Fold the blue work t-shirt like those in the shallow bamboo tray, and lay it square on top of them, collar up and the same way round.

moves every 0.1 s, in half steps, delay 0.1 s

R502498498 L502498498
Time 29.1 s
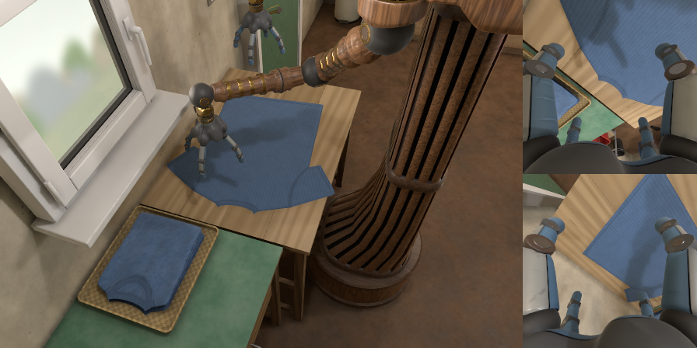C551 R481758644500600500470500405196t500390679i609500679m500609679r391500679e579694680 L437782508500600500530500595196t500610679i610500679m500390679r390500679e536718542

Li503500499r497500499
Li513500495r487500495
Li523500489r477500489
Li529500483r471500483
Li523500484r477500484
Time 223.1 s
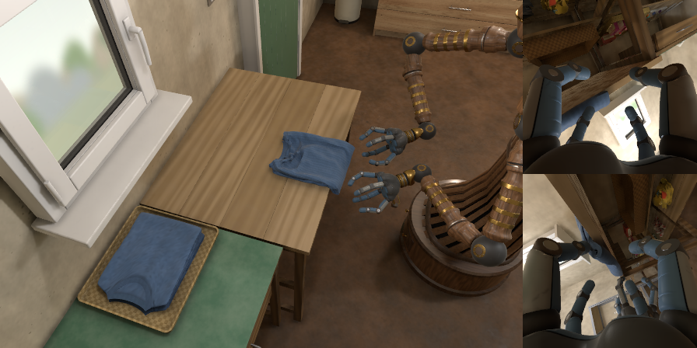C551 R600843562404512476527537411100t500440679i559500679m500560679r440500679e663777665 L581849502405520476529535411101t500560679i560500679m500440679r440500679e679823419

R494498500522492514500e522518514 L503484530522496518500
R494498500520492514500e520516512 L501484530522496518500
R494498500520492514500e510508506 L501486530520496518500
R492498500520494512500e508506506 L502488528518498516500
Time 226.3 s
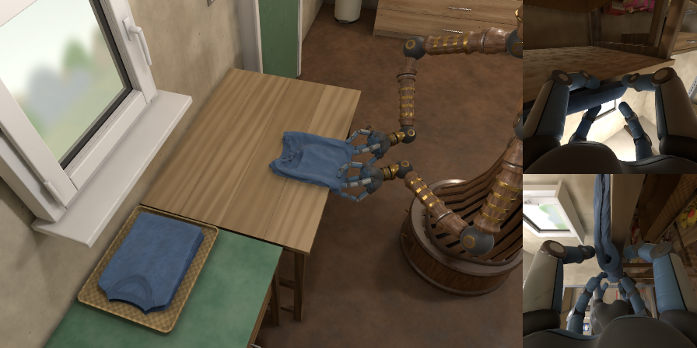C551 R581839554406500466524571433074t500452678i546500678m500546678r454500678e664781663 L564842511403500475518571431065t500544677i540500676m500460676r459500676e678833436

Rt500513496i482500494m500482494r518500494 L500494502t500501501i502500502m500498502r497500502
R500498500t500503501i497500501m500497501r503500501 L500496502t500495499i493500499m500507499r507500499
Rt500501502 L500496500t500502501i504500502m500496502r497500502
R500498500t500505499i493500498m500493498r507500498e494494496 L500496500t500499500i497500500m500502500r502500500
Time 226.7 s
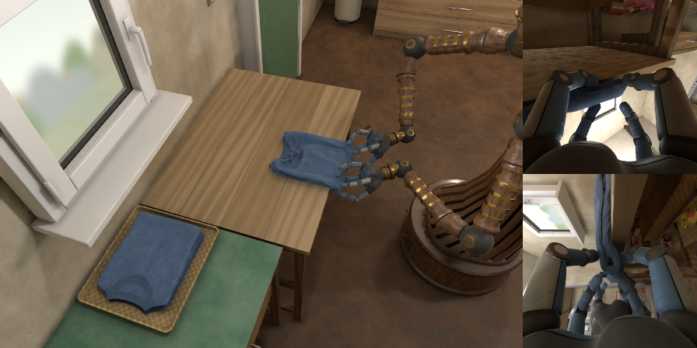C551 R580839555406500466524571433059t500459677i537500677m500537677r463500677e664781663 L564841511403500475518571431063t500543678i539500677m500461677r460500677e678833436

R500498500t500520492i471500487m500471487r529500487 L500496500t500489497i485500495m500515495r515500495
R498498502t500528486i460500478m500460478r540500478 L500496500t500497501i497500501m500503501r502500501
Rt500521490i470500484m500470484r530500484 L500494500t500499502r500500502
R500496500t500511496i486500494m500487494r513500494 Lt500500502i504500503m500496503r497500503
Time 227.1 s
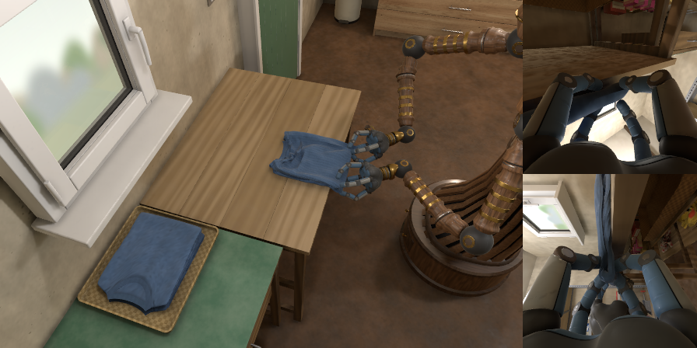C551 R580839555406500466524571433016t500478670i514499667m498513666r487500666e663780663 L563841511403500475518570431051t500538677i533500677m500467677r466500676e678833436

Rt500505500i492501499m502494500r505501500 L500496502t500497500
L500496502t500495500i496500500m500504500r504500500
R500498502t500505499i492501498m502494499 L502494500t500496500
Rt500507498i491501496m502492497r508500497 L502494500t500496500i496500500m500504500r504500500
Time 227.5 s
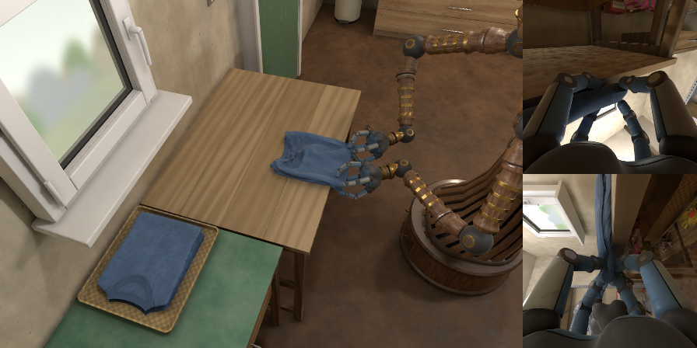C551 R580838555406500466524571433016t500478672i515499670m498514669r487500669e663780663 L563840511403500475518570431051t500536679i534500679m500466679r465500679e677833436

Lt500495500i496500500m500504500r504500500
Rt500506498i492501497m502493498r506500498 L500496500t500497499i496500499m500504499r504500499
Rt500503499i495500499m502497500r502500500 Lt500486493i479500490m500521490r521500490
Rt500500501i499500501m502501502r498500502 Lt500477487i466500480m500534480r533500480
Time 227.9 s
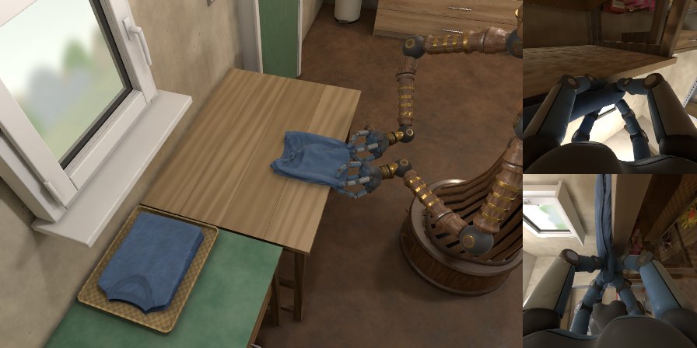C551 R579838555406500466524571433015t500479674i515500672m498514671r488500671e663780663 L563839511403500475518570431041t500531678i529500678m500471678r470500678e677833436

Rt500499501i501500502m502503502r496500503 Lt500480490i472500484m500528484r528500484
Rt500498502i503500503m502505503r494500504 Lt500492497i487499493m501514493r512500494
Rt500498502i504500503m501505503r494500503 Lt500498500i493498497m502507497r506500498
Rt500498502i504500502m501505503r495500503 Lt500500501i497498500m502503499r502500500
